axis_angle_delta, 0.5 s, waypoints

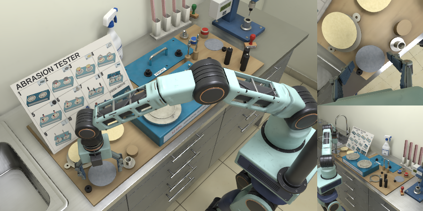R 405 518 47, 0 -1 -100, -51 -86 1, 114. Base. Camera -84 734 1002, 45 -46 -76, -70 -71 1

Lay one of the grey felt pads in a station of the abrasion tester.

position: 0.0 0.0 0.0; rotation: 0.05 -0.03 1.00 0.5; gripper: 9.6
base: 0.0 0.0 0.0
